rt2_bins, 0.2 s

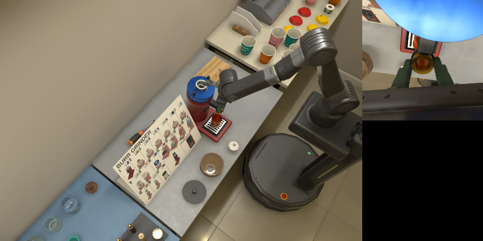R 497 303 230, 0 -1 -100, 27 -96 1, 38. Base. Camera 235 1036 1450, 27 -39 -88, -79 -61 3

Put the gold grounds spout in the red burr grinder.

0 129 128 127 128 128 128 252 128 128 128
